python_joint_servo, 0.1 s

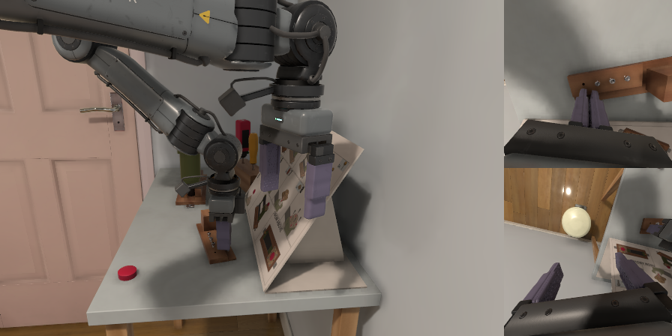R joints -31 2 -3 120 6 -89 -2, 253 -241 240, 0 0 -100, 0 100 0, 94. L joints -1 -4 -42 57 6 -58 4, 265 2 32, 0 -1 -100, 55 84 -1, 8. Torso joints 731. Base. Camera -11 -576 414, 49 82 -31, 86 -51 2
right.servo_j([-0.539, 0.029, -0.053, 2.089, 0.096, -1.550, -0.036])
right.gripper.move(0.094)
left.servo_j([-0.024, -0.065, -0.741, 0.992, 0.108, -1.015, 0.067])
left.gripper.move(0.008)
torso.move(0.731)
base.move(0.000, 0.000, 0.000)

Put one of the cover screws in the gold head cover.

right.servo_j([-0.539, 0.029, -0.053, 2.090, 0.096, -1.550, -0.036])
left.servo_j([-0.059, -0.024, -0.755, 1.127, 0.125, -1.099, 0.039])
left.gripper.move(0.000)
